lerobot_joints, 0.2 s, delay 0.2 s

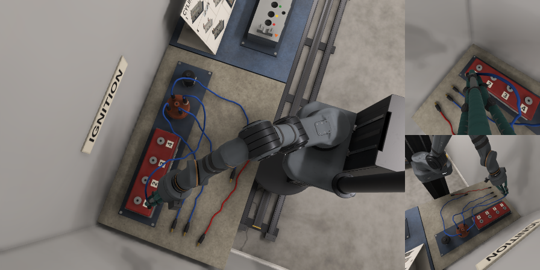R joints -31 -10 24 116 111 3 -148, 573 439 1093, 46 47 -75, 88 -31 35, 13. Torso joints 844. Base. Camera 385 347 2286, 7 -16 -98, -95 -32 -2
{"j1.pos": -31.5, "j2.pos": -10.5, "j3.pos": 23.9, "j4.pos": 115.7, "j5.pos": 111.2, "j6.pos": 3.0, "j7.pos": -147.7, "grip.pos": 10, "t1.pos": 843.8, "forward.pos": 0.0, "left.pos": 0.0, "turn_left.pos": 0.0}

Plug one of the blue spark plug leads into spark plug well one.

{"j1.pos": -33.7, "j2.pos": -13.6, "j3.pos": 34.4, "j4.pos": 100.5, "j5.pos": 110.8, "j6.pos": -17.6, "j7.pos": -154.8, "grip.pos": 0, "t1.pos": 843.7, "forward.pos": 0.0, "left.pos": -0.1, "turn_left.pos": 0.0}
